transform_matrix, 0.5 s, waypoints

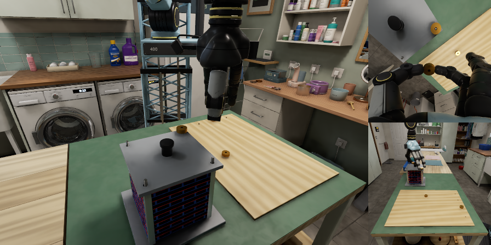R 817 122 241, -1 0 -100, -95 32 1, 22, tips 0 -25 157, 30 94 176, 0 20 160, -30 97 176. Base. Camera 1213 17 413, -89 7 -44, 7 100 1
matrix: -0.324 -0.946 -0.012 0.817 -0.946 0.324 0.000 0.122 0.004 0.011 -1.000 0.241; gripper: 0.022; thumb: 0.000 -0.025 0.157; index: 0.030 0.094 0.176; middle: 0.000 0.020 0.160; ring: -0.030 0.097 0.176
base: 0.000 0.000 0.000

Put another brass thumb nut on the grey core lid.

matrix: -0.264 -0.965 -0.004 0.907 -0.965 0.264 -0.003 0.109 0.004 0.003 -1.000 0.209; gripper: 0.007; thumb: 0.000 -0.020 0.155; middle: 0.000 0.013 0.156; ring: -0.030 0.098 0.176
